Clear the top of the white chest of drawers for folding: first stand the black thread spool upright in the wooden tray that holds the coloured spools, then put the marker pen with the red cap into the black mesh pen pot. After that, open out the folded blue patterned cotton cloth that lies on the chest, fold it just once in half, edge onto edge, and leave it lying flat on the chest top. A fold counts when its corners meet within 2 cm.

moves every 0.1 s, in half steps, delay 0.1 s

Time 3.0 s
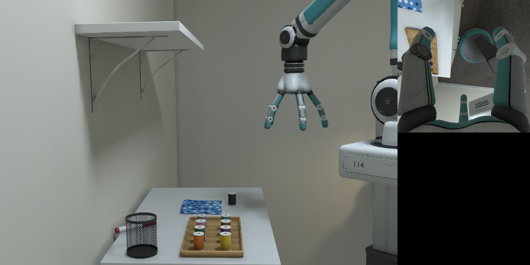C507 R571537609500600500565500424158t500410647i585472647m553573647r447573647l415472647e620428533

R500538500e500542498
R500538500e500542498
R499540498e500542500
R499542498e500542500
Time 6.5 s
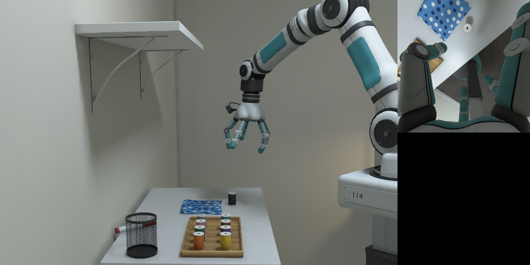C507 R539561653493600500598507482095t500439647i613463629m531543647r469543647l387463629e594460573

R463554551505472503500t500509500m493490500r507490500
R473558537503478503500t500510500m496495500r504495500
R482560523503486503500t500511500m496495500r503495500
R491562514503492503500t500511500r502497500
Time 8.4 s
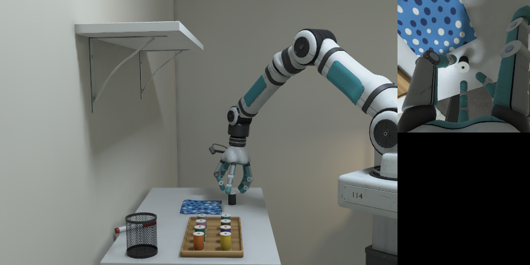C507 R529599667490600501599510507055t500464647i609464632m521528647r479528647l391464632e582482593

hold
hold
R499510496
R499522494
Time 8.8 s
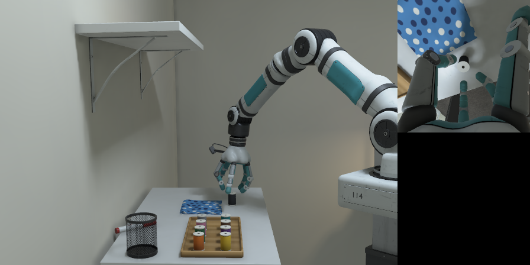C507 R529599667490600501599510507055t500464647i609464632m521528647r479528647l391464632e582482593

R499530494
R499530496
R499528496
R501522496
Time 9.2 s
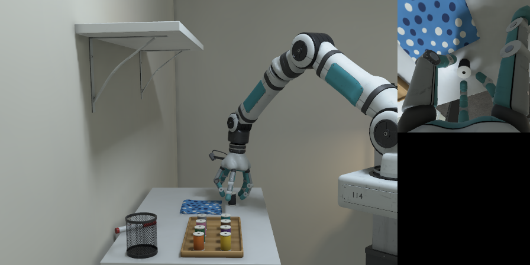C507 R529605666490600501599510507055t500464647i609464632m521528647r479528647l391464632e581484595

R501512496
R501504496
hold
hold
Rt500502500m498498500r502498500
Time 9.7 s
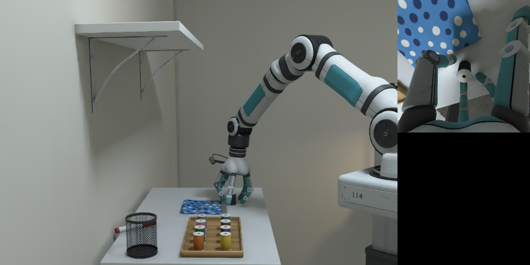C507 R529608666490600501599510507055t500464647i609464632m521528647r479528647l391464632e580486596

Rt500505500m496496500r503495500
Rm496495500
Rt500505500m496495500r503495500
Rt500505500m497495500r504495500
Rt500505500m497495500r504495500
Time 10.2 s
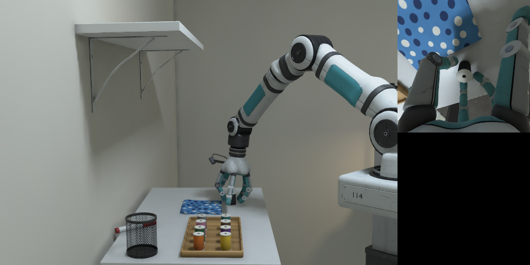C507 R529608666490600501599510507043t500470647i609464632m517524647r483523647l391464632e580486596

Rt500505500m497495500r504495500
Rt500505500m496495499r504495499
Rt500505500m496495499r504495499
Rt500505500m496495500r504495500
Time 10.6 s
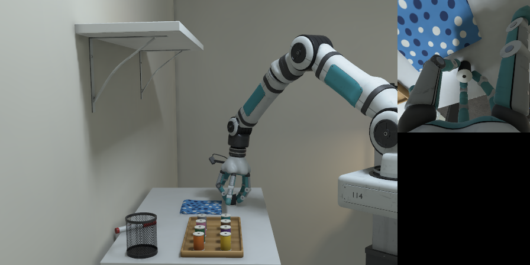C507 R529608666490600501599510507032t500475647i609464632m514519647r486518647l391464632e580486596

Rt500503500m499498500r503496500
Rt500500499m500500499r503496500
Rt500499499r503495499
Rt500505498i503499497m497495498r502498498l497499497
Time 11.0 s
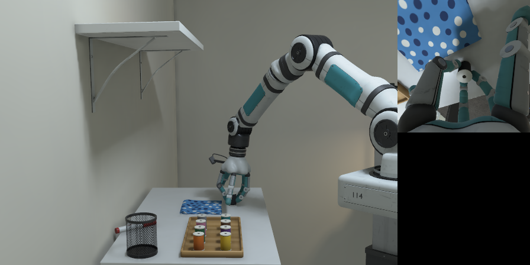C507 R529608666490600501599510507025t500477647i609464632m512517647r490514647l391464632e580486595

Rt500508497i500500499m496494498r502497498l500500499
Rt500507498i499500501m497496499r500499499l501500501
Ri498501501m498496499l502501501
Rt500506498i499500501m497495498r501497498l501500501
